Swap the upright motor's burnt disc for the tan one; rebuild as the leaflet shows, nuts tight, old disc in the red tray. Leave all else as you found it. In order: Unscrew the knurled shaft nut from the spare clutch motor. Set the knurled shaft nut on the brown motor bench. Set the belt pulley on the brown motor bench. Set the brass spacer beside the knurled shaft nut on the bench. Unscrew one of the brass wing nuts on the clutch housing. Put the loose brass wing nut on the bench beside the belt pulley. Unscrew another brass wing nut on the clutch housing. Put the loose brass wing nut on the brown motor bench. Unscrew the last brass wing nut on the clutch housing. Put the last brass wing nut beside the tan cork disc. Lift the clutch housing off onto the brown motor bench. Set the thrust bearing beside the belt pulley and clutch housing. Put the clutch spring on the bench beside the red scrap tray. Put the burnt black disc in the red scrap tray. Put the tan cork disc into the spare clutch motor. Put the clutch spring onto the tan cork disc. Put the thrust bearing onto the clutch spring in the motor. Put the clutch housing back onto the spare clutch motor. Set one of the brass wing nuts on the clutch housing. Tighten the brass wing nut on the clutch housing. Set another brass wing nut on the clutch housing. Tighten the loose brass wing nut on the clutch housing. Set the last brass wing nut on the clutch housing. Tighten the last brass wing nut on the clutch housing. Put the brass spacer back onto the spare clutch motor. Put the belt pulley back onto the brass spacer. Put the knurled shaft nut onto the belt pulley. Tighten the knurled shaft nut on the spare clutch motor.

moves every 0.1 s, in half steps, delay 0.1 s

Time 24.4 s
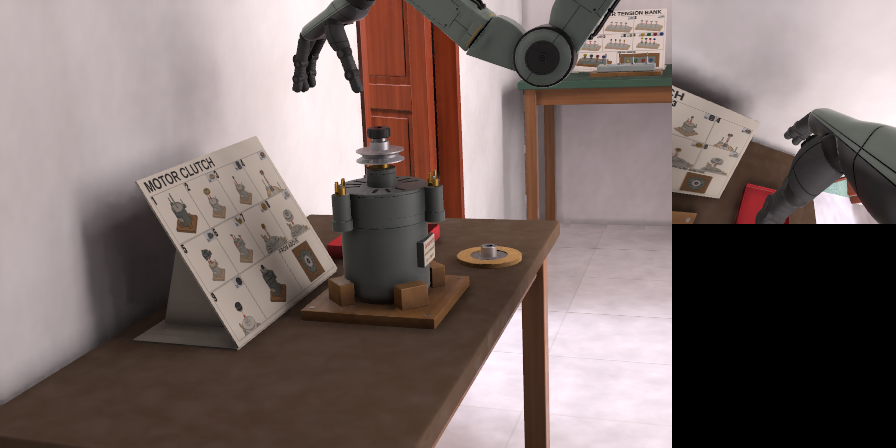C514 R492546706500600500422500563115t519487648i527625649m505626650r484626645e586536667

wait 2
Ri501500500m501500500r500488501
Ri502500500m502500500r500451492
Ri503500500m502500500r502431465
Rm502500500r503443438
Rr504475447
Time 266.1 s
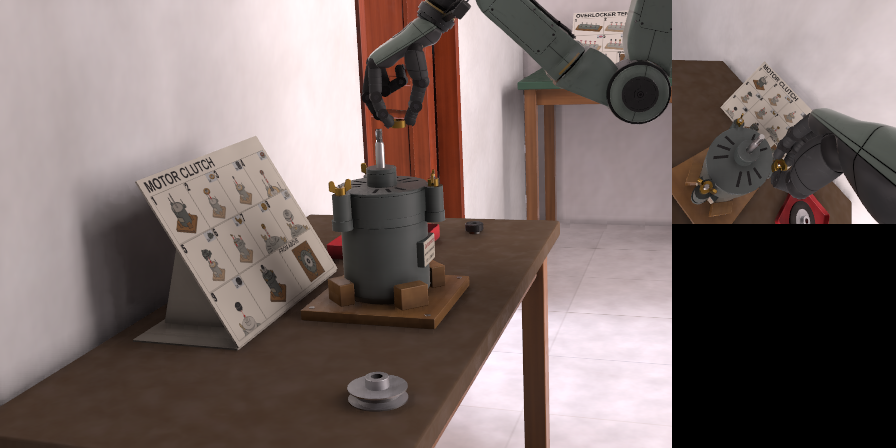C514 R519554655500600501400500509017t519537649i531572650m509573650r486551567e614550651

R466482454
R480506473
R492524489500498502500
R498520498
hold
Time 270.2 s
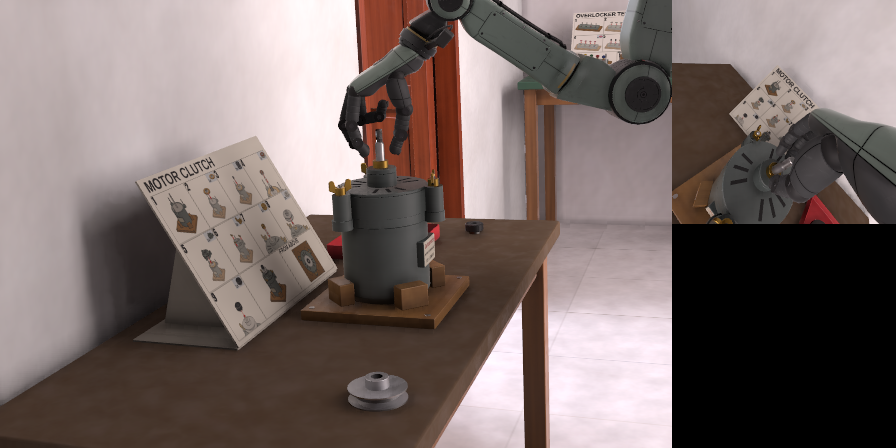C514 R513565647500600501400500507032t519531649i530581650m509582650r487548580e618552649

R499428492
R497448481i500501500m499500500
R496486459
R495522437t500499500m500501500
R496544422
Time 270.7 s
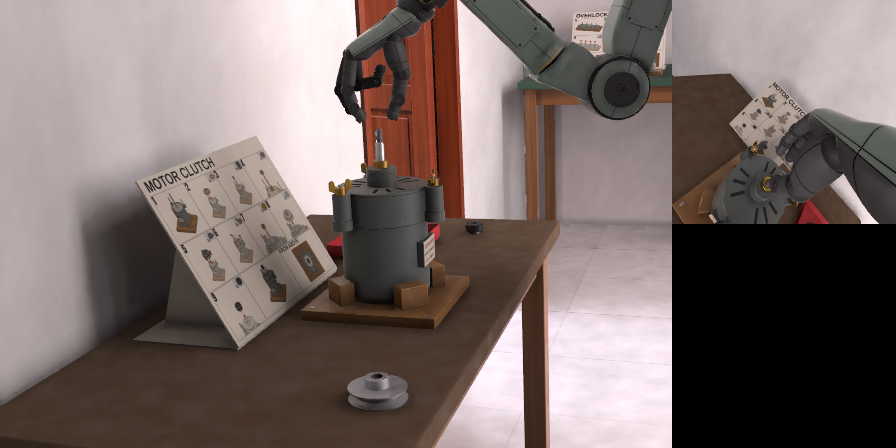C514 R512553640500600501400500508032t519531649i530582650m508582650r487548580e609549647

R495552412i500501500m500501500
R493554410m500501500
R493554410498500500500
R493556410t500499500i500501500m500501500
R491556410
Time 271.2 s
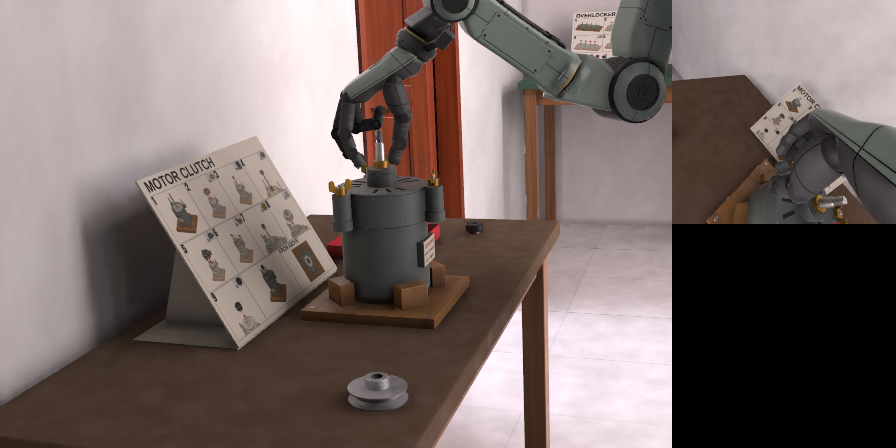C514 R510569613501600501400501508035t519529649i530583650m508583650r487548580e613550639

R491554410t500498500i500502500m500501500
R493554410t500499500i500501500
R493554410t500498500i500501500m500501500
R493554410t500499500
R493554410t500498500i500501500m500502500
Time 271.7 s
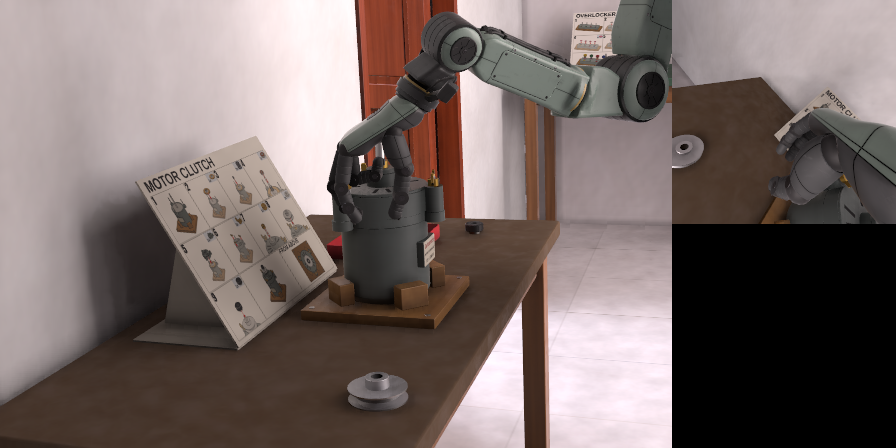C514 R508583591501600501400501508038t519528649i530585650m508584650r487548580e611548633

R493556410t500499500m500501500
R491554410t500499500i500502500m500501500
R491554410i500501500
R493552410t501498500i500501500m500501500
R493552414t501499500
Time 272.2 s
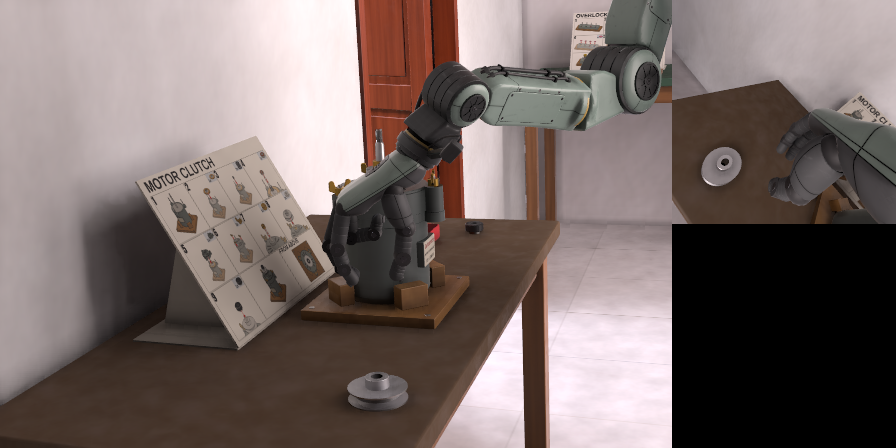C514 R506600563501600501400501508041t519526649i530586650m508586650r487548580e603542618

R493550426t500499500i500501500m500502500
R495550439m500501500
R496548457
R497542479
R499528494
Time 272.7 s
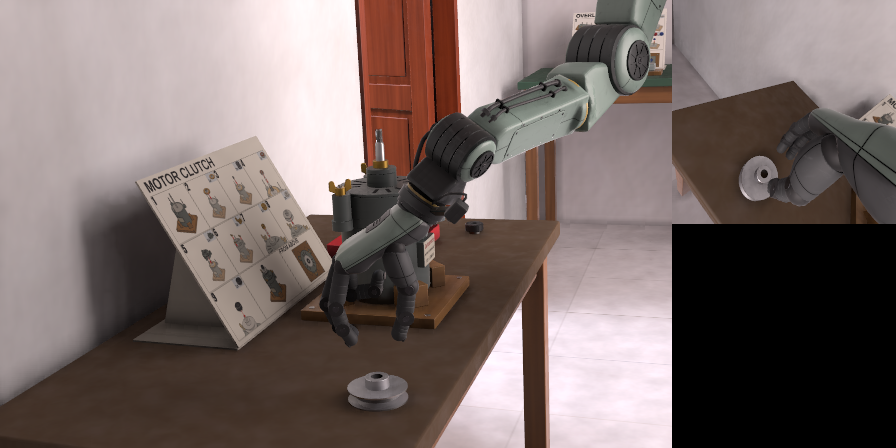C514 R505612549501600501400501507043t519525649i531587650m508588650r487548580e597534608

hold
hold
hold
hold
R498502502
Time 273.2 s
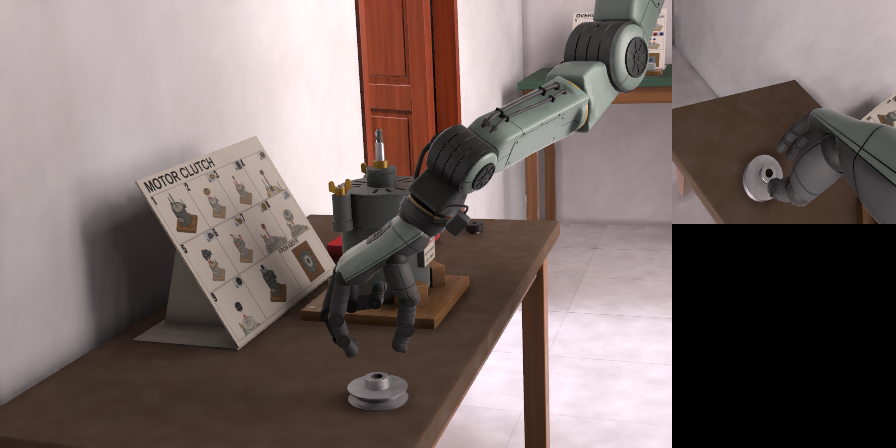C514 R505615548500600500400500507043t519525649i530587650m508588650r487548580e596533607

R498514502
R500526500
R502536500
R500540500
R498536500
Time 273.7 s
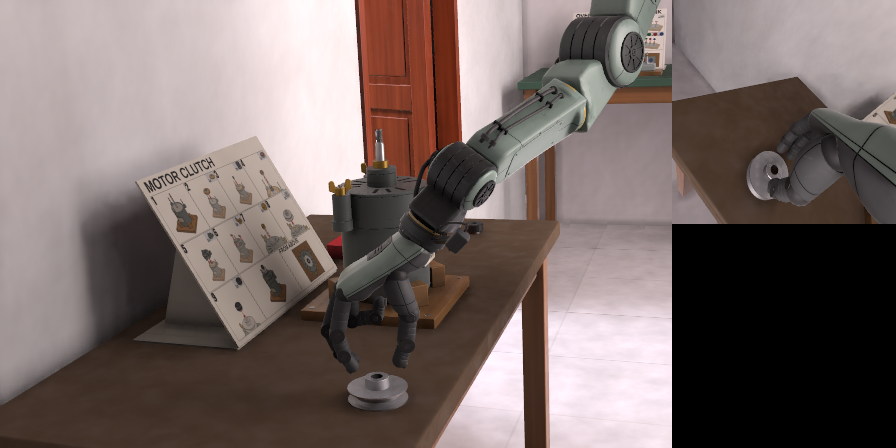C514 R505622548501600500400501507043t519525649i530587650m508588650r487548580e593530604

R500526500
R500512500
hold
hold
Rt500503500i500498500m500498500
Rt500506500i500495500m500494500
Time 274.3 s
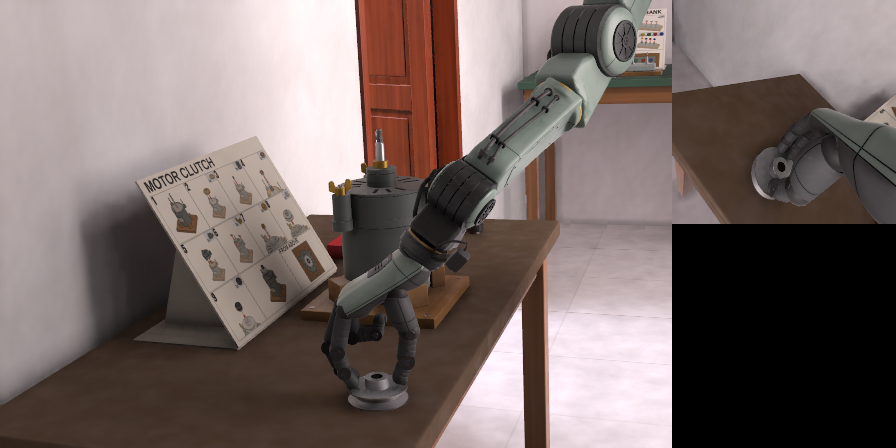C514 R504626548500600500400500507043t519525649i530587650m508587650r487548580e590527601

Rt500506500
Rt500506500i500495500m500494500
Rt500505500i500495500m500494500
Rt500500499i500495500m500494500
Ri500495500m500494500
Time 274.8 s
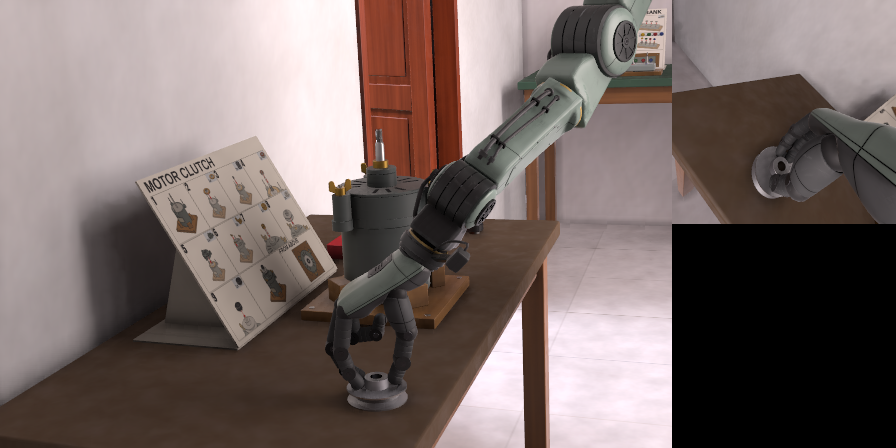C514 R505626548500600500400500507028t519533649i530580650m508579650r487548580e590527602

Ri500495500m500500499
Ri500495500
R502500500i500499500m500498499
Rt501512498i499495498m500492498r500500498
Rt502522494i498491496m499488496r500500496
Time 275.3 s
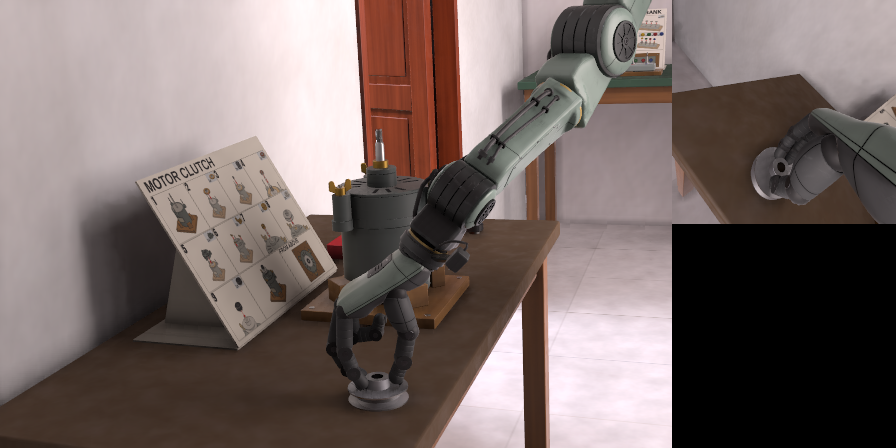C514 R504626548500600500400500507027t519530648i531575650m508577649r487548580e590527602

Rt502524493i498489496m499489496
Rt502521494i499490497r500500496
Rt502521494r500500497
Rr500500497
Rr500501497
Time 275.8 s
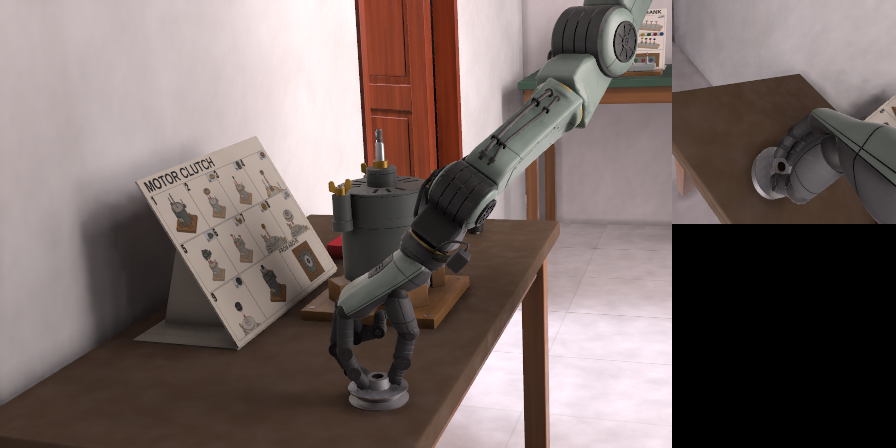C514 R505626548500600500400500507022t520533648i531574650m507574649r487548574e590527602

R500496500
R500478502r500501497
R499458504
R500452514r500501497
R502450527t502522494i498489497m500489496
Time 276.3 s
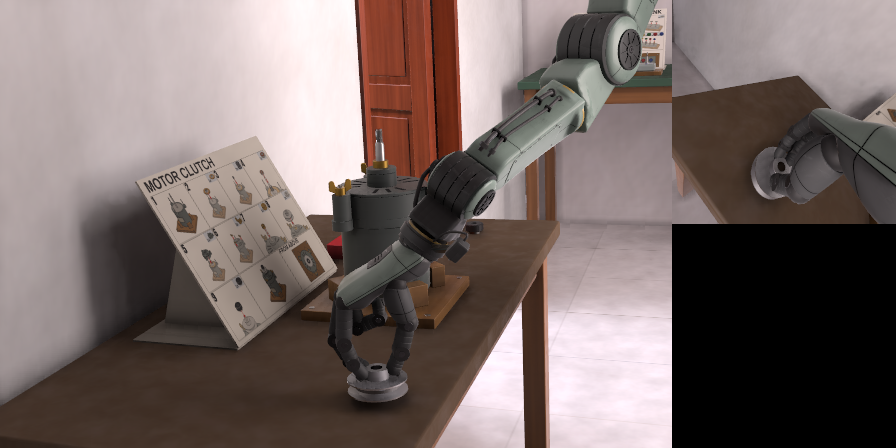C514 R504622549500600500400500508022t520533648i531574650m507574649r487550570e593531605

R503452533t502525492i498487496m500487495r500502499
R504450541t502528491i498486495m500486494r500501499
R504446553t502530490i497485495m499485493
R505442563
R505438572t503530490
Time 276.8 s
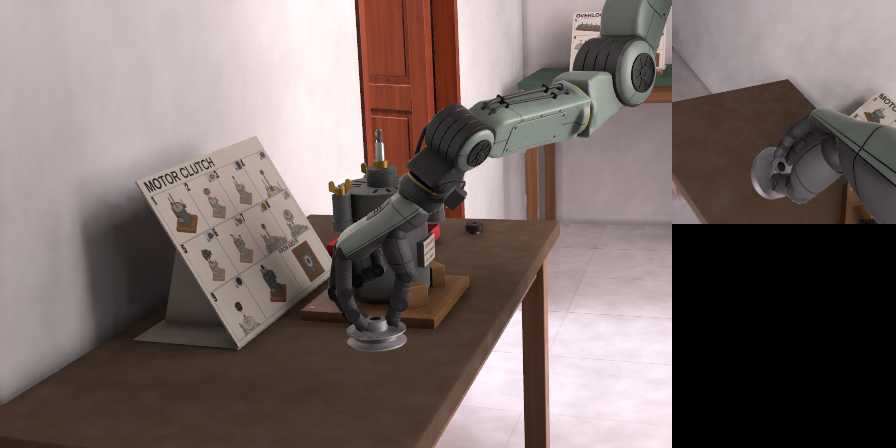C514 R505608559500600500400500508022t519533648i531574650m508574650r486551567e602541616

R506432578
R506430580
R504430581
R504430581
R504430580
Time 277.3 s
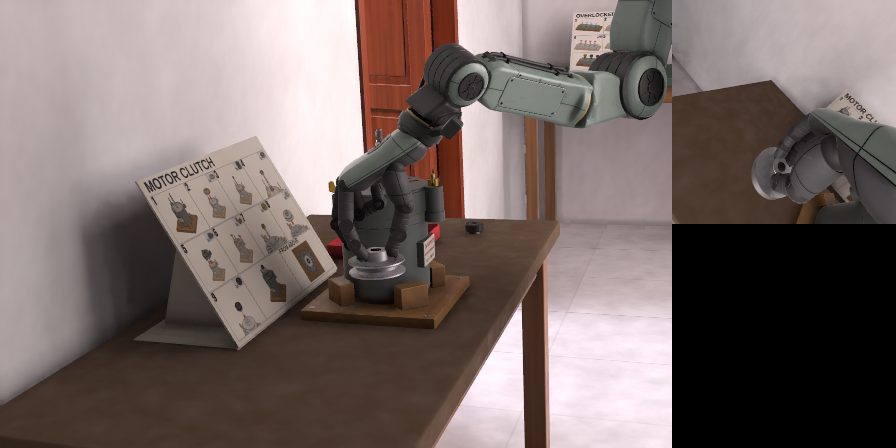C514 R507589580500600500400500507022t519533648i530574650m507574650r487551567e609547628

R506430580
R506428580
R504428581
R504428581
R504430580
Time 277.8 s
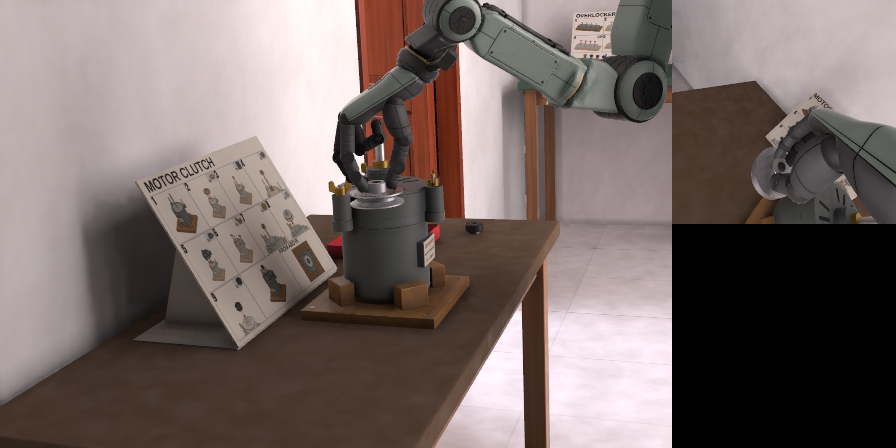C514 R509569603500600500400500507022t519533648i530574650m507574650r487551567e611549636

R504430581
R504430583
R503434585
R504446592
R505458598
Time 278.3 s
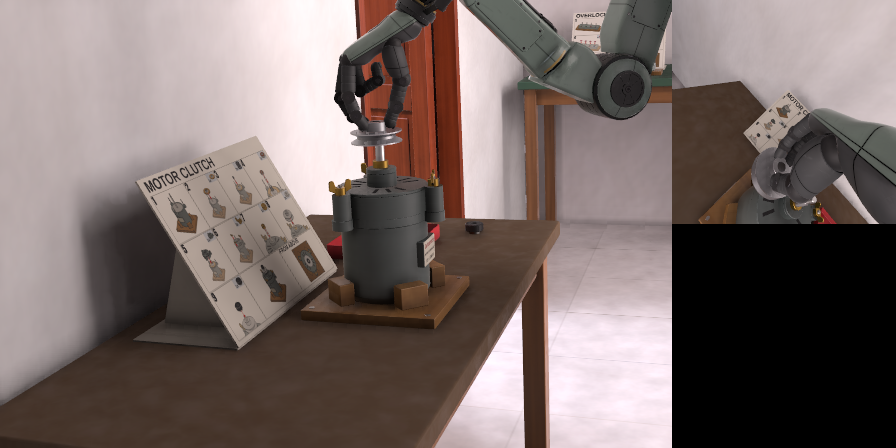C514 R511551625500600500400500507022t519533648i530574650m507574650r487551567e606548641

R505474590
R503492573
R503514545
R501528518
R501520504
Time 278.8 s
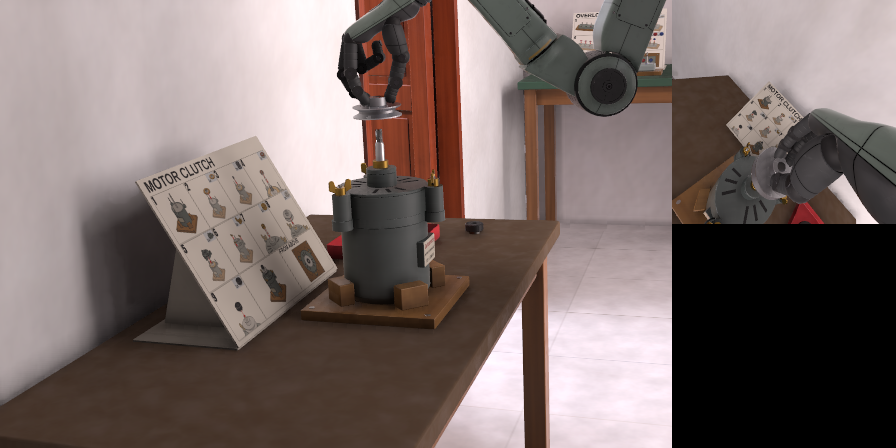C514 R513547647501600500400501507022t519533648i530574650m507574650r487551567e607548649

R500506500
hold
hold
hold
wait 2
R500502500
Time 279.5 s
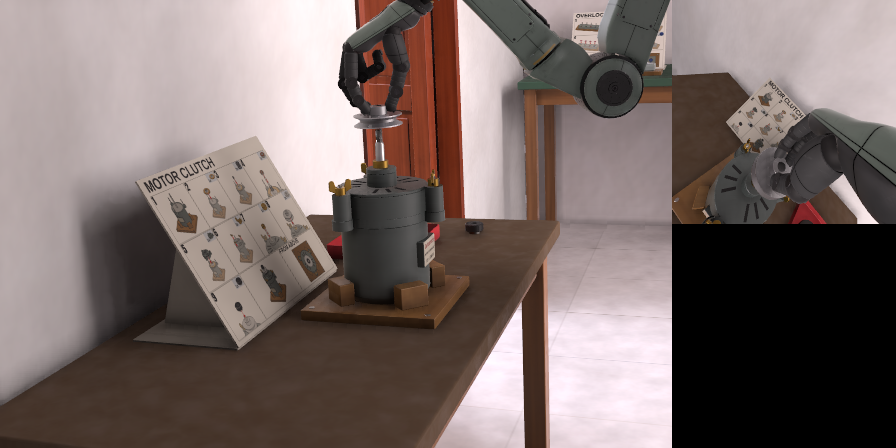C514 R513549647501600500400501508022t519533648i530574650m507574650r487551567e607548649

R500506500
R500512500
R500518500
R500522500
R502524500
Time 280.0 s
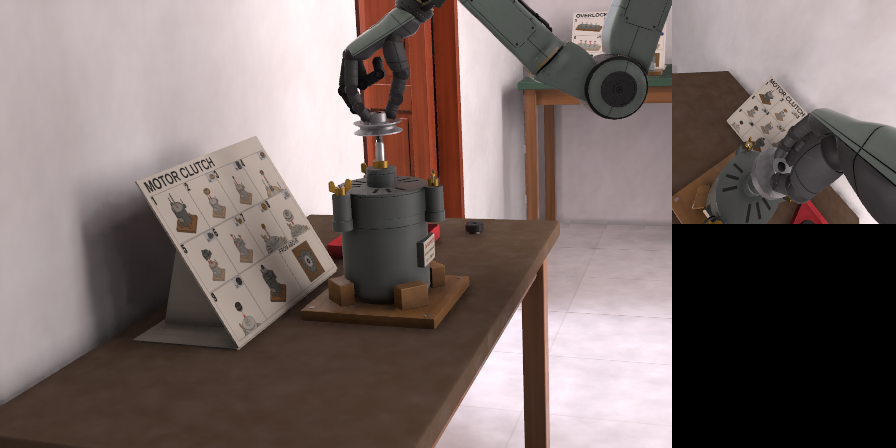C514 R512553647501600500400501508022t519533648i530574650m507574650r487551567e609549649

R502532500
R500538500
R500538500
R502534500t502523493i499489496m500489495
R500520500t500508499i500496499m500496499
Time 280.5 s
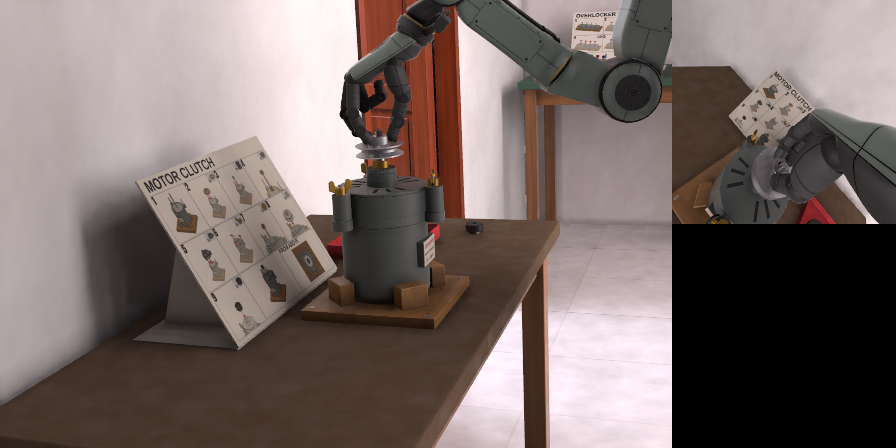C514 R513563647501600500400501508022t519533648i530574650m507574650r487551567e616551649

Rt500499500i500501500m500501500
hold
Ri499501500m500501500
Rt500500499i499501500m500501500
Rt500498500i500503500m500503500
Rt500494500i500509500m500509500r500499504
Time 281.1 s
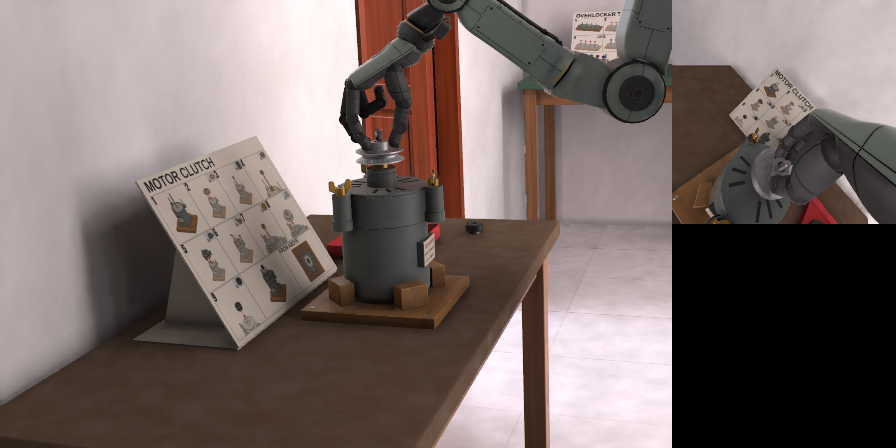C514 R512564647500600500400500508028t519530648i530576650m507577650r487551567e616551649

Rt501495500i501511500r500499506
Rt501498500i501509499r500499506
Rt500502500i501506499m501501500r500499507
Ri500501500r500499506
Ri500497501r500499505
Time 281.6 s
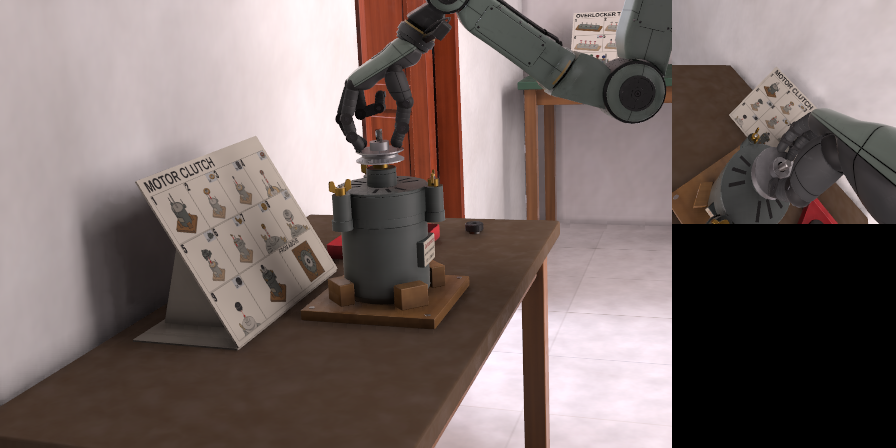C514 R512564647500600500400500508041t519527648i531588649m508584650r487549576e616551649

Rt500501500i500501501m500499500
Rt501508499i499499500m500496499r500500499
R500498500t501513498i499496499m500494498r500500496
R500480500
R500456502t500507499m500497500r500500497
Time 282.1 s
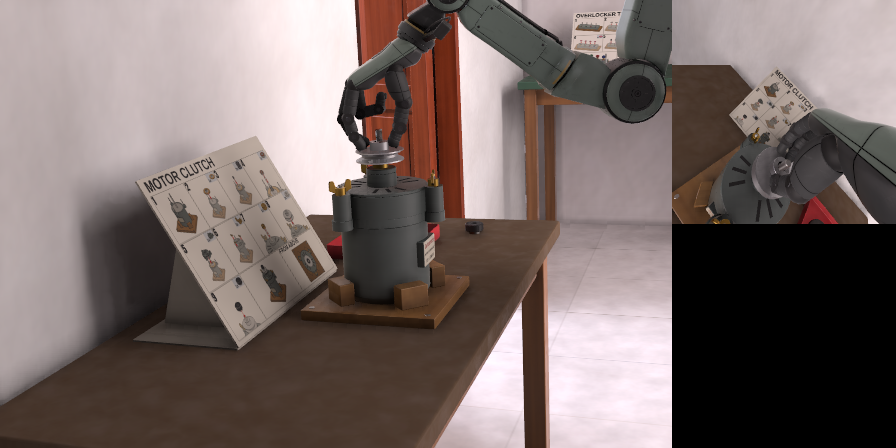C514 R513562647501600500400501508028t520534648i530584649m508579648r487549576e615551649

R499440504t499493501i501501501m500506502r500500504
R503438509t499489502
R512464526500504500500
R521498546500508500500r500500501
R533528564500510500500m500501500
